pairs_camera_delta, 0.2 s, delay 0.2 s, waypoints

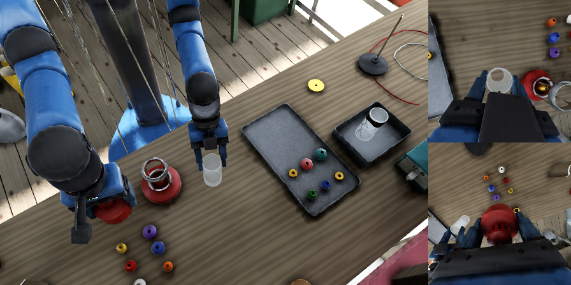R -203 123 604, 2 49 87, -95 27 -13, 70. L -6 55 826, 9 80 59, -98 17 -8, 53. Base. Camera 878, -2 -49 -87

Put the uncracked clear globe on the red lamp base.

R: position x=+0 y=+0 z=+0 grip=-9 | L: position x=-25 y=-36 z=-71 rotation rx=+0.0 ry=+0.1 rz=-0.4 grip=-9 | base forward=+0 left=+0 turn_left=+0.0
